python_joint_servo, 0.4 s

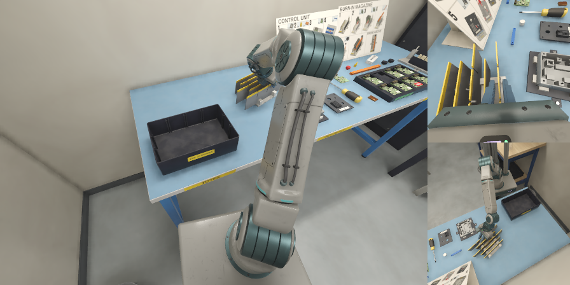R joints 29 36 17 86 120 -45 85, 667 -296 80, 30 -58 -76, -89 -45 0, 16. Torso joints 417. Camera -2 134 562, 61 -13 -78, -21 -98 0
arm.servo_j([0.500, 0.623, 0.298, 1.508, 2.093, -0.778, 1.492])
arm.gripper.move(0.016)
torso.move(0.417)

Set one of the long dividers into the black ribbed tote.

arm.servo_j([0.494, 0.633, 0.289, 1.516, 2.079, -0.765, 1.513])
